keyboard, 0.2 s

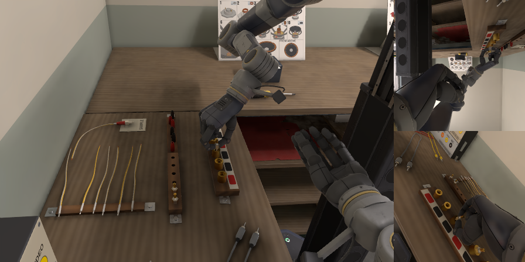R 59 455 601, -9 99 -6, -82 -11 -56, 2, tips 18 34 106, 19 57 108, 7 45 64, -10 42 57, -21 42 52. L 194 300 428, -46 -46 76, -39 -66 -64, 0, tips 15 -42 123, 21 -51 125, 4 -49 124, -12 -51 122, -27 -53 109. Base. Camera 493, 2 56 83, 100 -3 0

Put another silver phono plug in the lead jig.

R> a1 w1 k1 l2 x1
